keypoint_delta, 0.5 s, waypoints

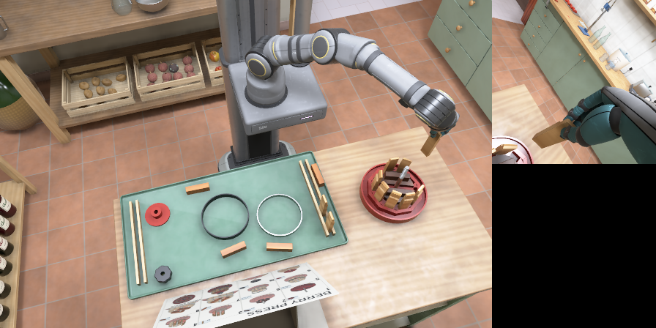R 454 851 596, 0 100 1, 87 -1 49, 3, tips 13 33 105, 19 49 106, 4 49 105. Base. Camera 1128, -5 85 52, 100 5 0

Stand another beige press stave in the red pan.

R505601491506499502498499498t500512496i499493498m500495498 B500500500
